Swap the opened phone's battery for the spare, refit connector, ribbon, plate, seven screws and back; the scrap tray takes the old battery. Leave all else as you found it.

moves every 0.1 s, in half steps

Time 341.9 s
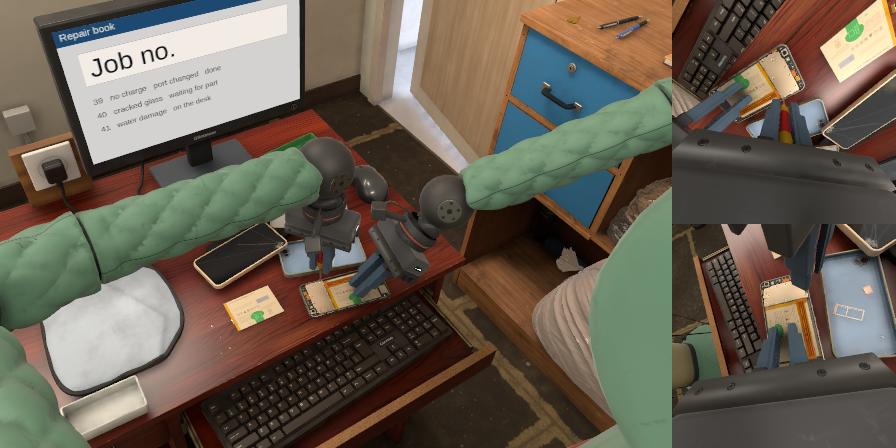C546 R514708411437574476464500593013e658605426 L499700416500600499404500527013e404632334

L498506499498386499500e509542492
L498506499498386499500
L500506497500388500500
L500506497502384501500e511544491
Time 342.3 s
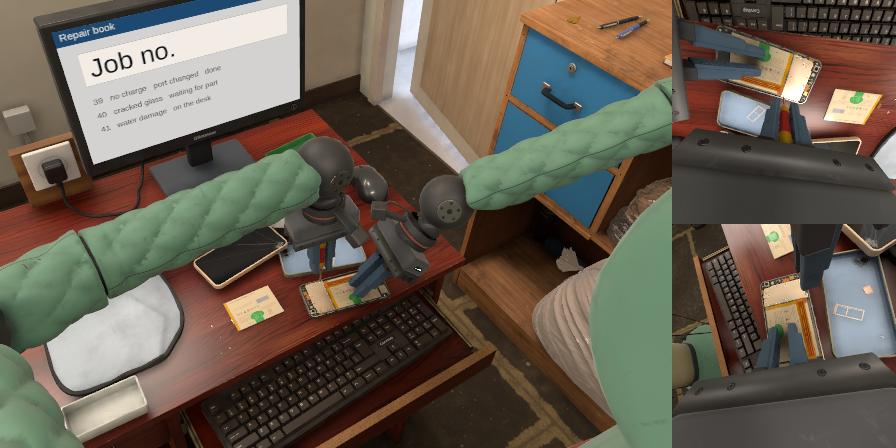C546 R514708411437574476464500593013e658605426 L499700416500600499410500457013e405640332

L500506497501386498500
L498504499501390498500
L498496499500430500500
L498486499498472499500e505500504
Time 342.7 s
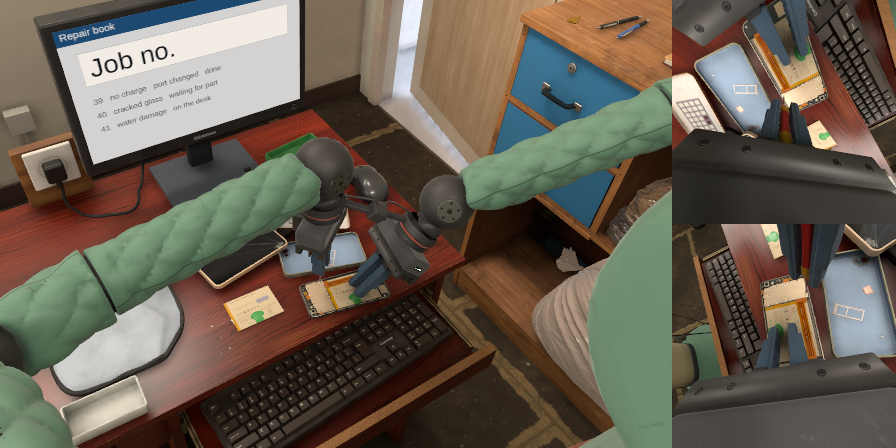C546 R514708411437574476464500593013e658605426 L499700416501600500469500405013e407647330

L500486497e503494505
L500490497
hold
hold
